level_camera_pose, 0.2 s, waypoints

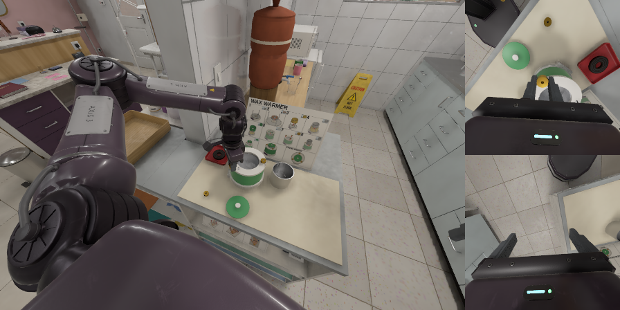R 516 354 62, 0 100 0, -83 0 55, 110. L -3 504 394, 0 100 0, -32 0 95, 22. Base. Head 34 48. Camera 690, 0 74 67, 100 0 0
R629588265500600500417500555110 L499626349500600500468500595022 B500500500 E500500

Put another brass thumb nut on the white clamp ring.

L503626351501600500433500575013
